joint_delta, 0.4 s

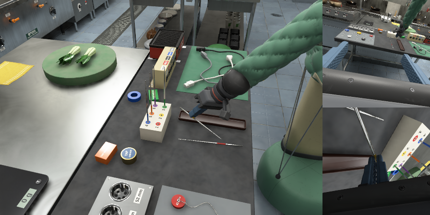R joints 132 -1 132 129 -16 -4 -51, 466 -693 78, -4 -60 -80, 62 -64 45, 4. L joints 52 39 -30 108 120 -60 140, 750 104 322, 2 -99 -11, -100 -2 -1, 110. Torso joints 565. Camera 1167 -629 677, -75 -20 -63, -25 97 -1

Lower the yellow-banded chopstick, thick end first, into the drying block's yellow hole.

R499463484501717533722496 L500500500501500500500500
